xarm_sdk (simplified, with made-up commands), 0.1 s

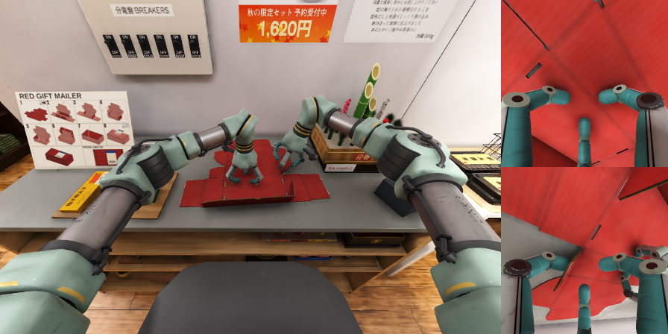R 630 -126 38, -2 32 -95, -6 95 32, 46, tips 0 -32 133, 27 15 133, -27 15 133. L 584 18 2, 1 -1 -100, 100 -9 1, 46, tips 0 31 133, 26 -15 132, -27 -16 132. Base. Head 0 42. Camera 107 0 498, 74 0 -67, 0 -100 0
right.set_servo_cartesian([630.3, -125.6, 38.3, 161.3, -0.1, -176.1])
right.set_gripper_position(276)
right.move_thumb(0.0, -31.6, 132.8)
right.move_index(26.7, 15.4, 132.5)
right.move_middle(-26.7, 15.1, 132.8)
left.set_servo_cartesian([584.0, 18.0, 2.4, 179.5, 0.3, 84.7])
left.set_gripper_position(273)
left.move_thumb(0.0, 30.8, 133.0)
left.move_index(26.4, -15.3, 132.2)
left.move_middle(-26.9, -15.5, 132.4)
base.move(0.0, 0.0, 0.0)
head.move(-0.1, 41.9)

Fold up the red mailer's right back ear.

right.set_servo_cartesian([635.4, -94.6, 54.5, 153.5, 0.0, -175.6])
right.set_gripper_position(274)
right.move_thumb(0.0, -30.7, 132.8)
right.move_index(26.8, 15.2, 132.9)
right.move_middle(-26.9, 15.1, 133.2)
left.set_servo_cartesian([582.9, 18.0, -11.9, 179.8, 0.1, 84.5])
left.set_gripper_position(361)
left.move_thumb(0.0, 33.1, 135.1)
left.move_index(35.4, -15.3, 137.2)
left.move_middle(-37.4, -18.7, 137.5)
base.move(0.1, 0.1, 0.0)
